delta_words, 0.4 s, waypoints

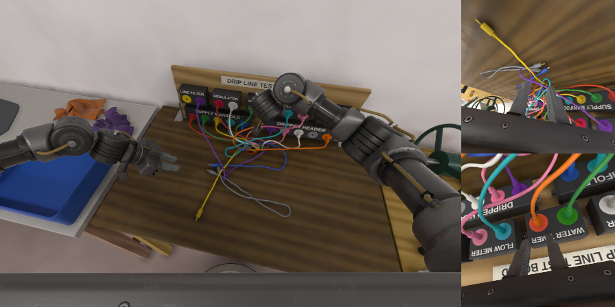R 145 505 583, 21 64 74, -96 1 27, 28. L -194 570 367, 60 77 24, -37 0 93, 28. Base. Head 0 54. Camera 722, 0 81 58, 100 0 0

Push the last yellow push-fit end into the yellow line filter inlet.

L right 19 down 14 near 21 cw 27 tipleft 1 B500500500
